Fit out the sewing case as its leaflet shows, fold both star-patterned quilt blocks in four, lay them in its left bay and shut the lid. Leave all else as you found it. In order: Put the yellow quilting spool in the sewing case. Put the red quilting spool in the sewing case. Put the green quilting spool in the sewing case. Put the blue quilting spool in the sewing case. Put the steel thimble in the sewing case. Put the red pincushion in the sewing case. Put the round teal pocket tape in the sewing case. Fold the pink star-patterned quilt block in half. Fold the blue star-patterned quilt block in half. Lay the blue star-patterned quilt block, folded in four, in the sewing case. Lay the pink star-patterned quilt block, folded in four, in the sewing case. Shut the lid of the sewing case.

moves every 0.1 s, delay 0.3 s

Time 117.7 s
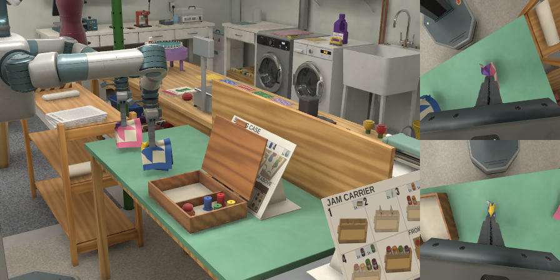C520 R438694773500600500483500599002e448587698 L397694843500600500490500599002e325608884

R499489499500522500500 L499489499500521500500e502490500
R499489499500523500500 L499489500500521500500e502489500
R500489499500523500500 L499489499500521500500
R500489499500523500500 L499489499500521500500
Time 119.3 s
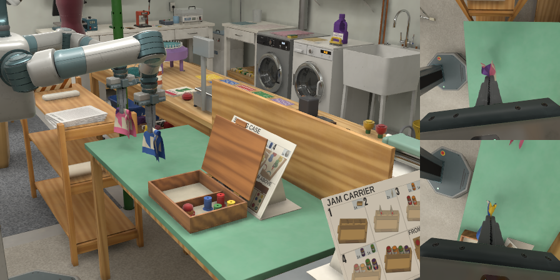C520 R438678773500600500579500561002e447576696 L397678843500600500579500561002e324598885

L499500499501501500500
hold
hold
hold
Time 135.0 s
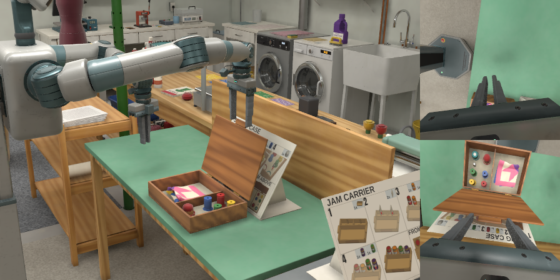C520 R529653723500600500450500586096e484574651 L432687762500600500564500577014e380605827

R498500499500500500470
hold
hold
R499500500
hold
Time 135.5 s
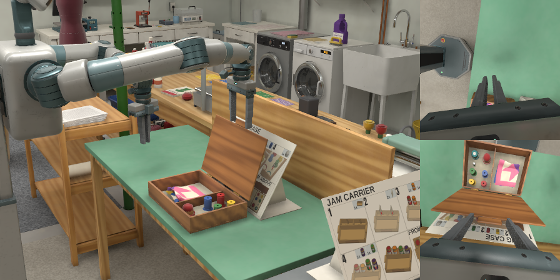C520 R529654723500600500450500586088e484575651 L432687762500600500564500577014e380605827

hold
R497499499
R488497494
R477494488499501500500
R462491479
R452491474499500501500e498482464
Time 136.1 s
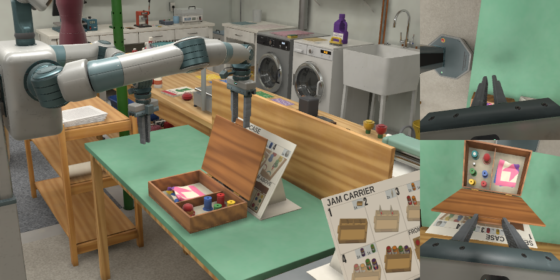C520 R529654723500600500450500586070e484575651 L432687762500600500564500577014e380605827

R447495471e497483461 L498500500
R446499470e496486463
R445505470e496491466
R446509470e496494469
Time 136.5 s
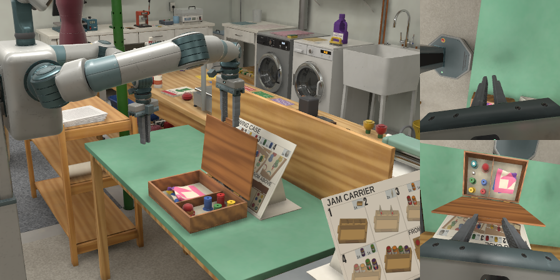C520 R517651716501600501451500587070e484569640 L432687762500600500564500577014e380605827

R447515471
R448519472
R450524473
R451529474e500509483
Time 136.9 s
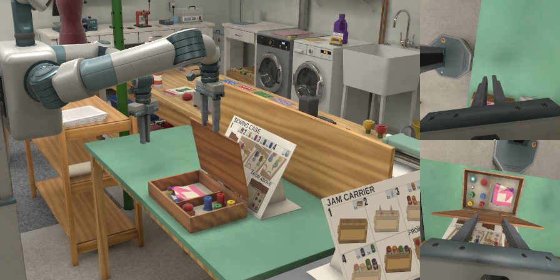C520 R498653705501600500450500587070e483565625 L432687762500600500564500577014e380605827

R454534476e501510488
R456538477e502513493
R460542479e504519495
R463545481499500501506e505522499
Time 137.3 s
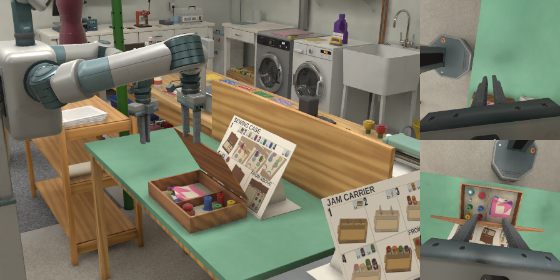C520 R481661695501600501450500587070e482567615 L432687762500600500564500577014e380605827

R467549483e507529502
R471552486e508540500
R475555488e507548503
R479556490e506545506
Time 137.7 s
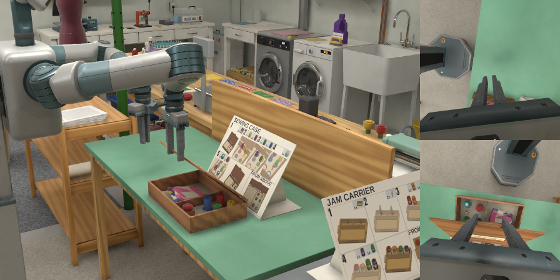C520 R468676687500600500450500587070e483573612 L432687762500600500564500577014e380605827

R484554493
R488551495e503541505 Le500500500
R492542497e500541502
R495532498e499533500
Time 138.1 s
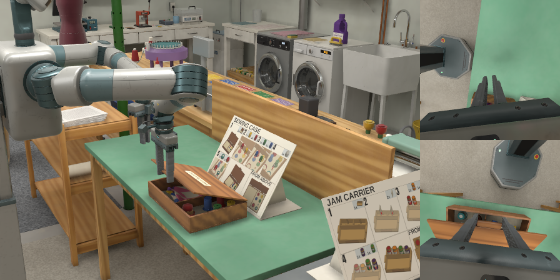C520 R459694683500600500450500587070e485587612 L432687762500600500564500577014e380605827

R498521499e499520501
R499516500e500511503
R500510501 L499500500
R500508501
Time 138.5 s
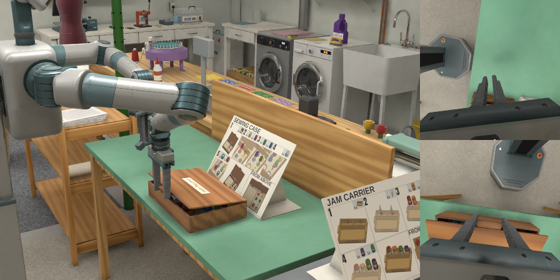C520 R456708681500600500450500587070e485601612 L432687762500600500564500577014e380605827

R500507501
R500506501
R500506501
R500506501
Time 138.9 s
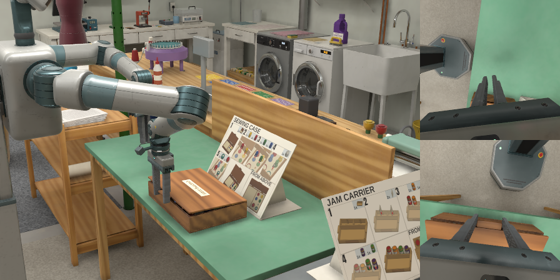C520 R456712681499600500450500587070e485604613 L432687762500600500564500577014e380605827

R500507501
R500506501
hold
R500502501
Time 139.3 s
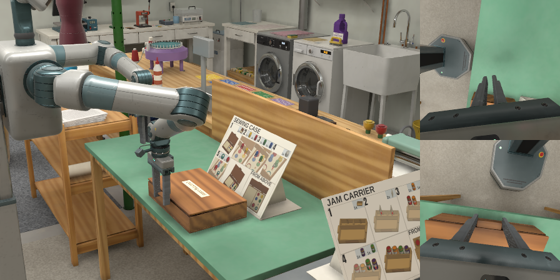C520 R456714681499600500450500587070e485606613 L432687762500600500564500577014e380605827

hold
hold
R500501501500500500525
hold
hold
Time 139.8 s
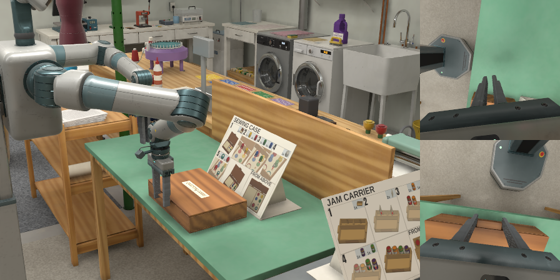C520 R456715681499600500450500587070e485607613 L432687762500600500564500577014e380605827

hold
R499496499
R498489499
R497478498
